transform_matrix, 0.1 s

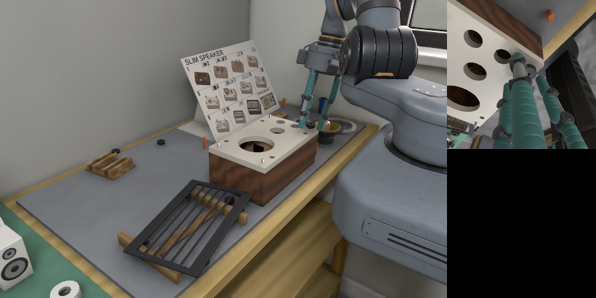R 384 -253 140, 5 23 -97, -23 -94 -24, 45. Base. Camera 20 584 524, 55 -70 -47, -79 -62 0
matrix: 0.972 -0.230 0.053 0.384 -0.236 -0.943 0.234 -0.253 -0.004 -0.240 -0.971 0.140; gripper: 0.045
base: 0.000 0.000 0.000

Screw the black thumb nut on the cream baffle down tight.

matrix: 0.976 -0.213 0.051 0.384 -0.219 -0.948 0.232 -0.253 -0.001 -0.237 -0.971 0.141
